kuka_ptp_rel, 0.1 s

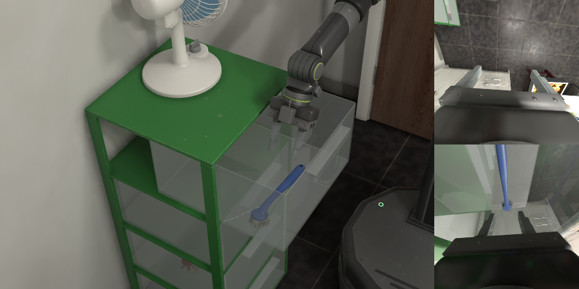R joints -17 11 94 14 -48 -4, 369 -321 822, 48 0 -88, 1 100 1, 50. L joints 45 10 62 11 -106 7, 641 235 1049, 0 0 -100, 0 100 0, 110. Torso joints 924. Camera 1346 202 1884, -59 -43 -68, -55 83 -5

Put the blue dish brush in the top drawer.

R: PTP_REL {A1 -0.44, A2 0.86, A3 4.89, A4 -0.03, A5 -4.27, A6 1.53}
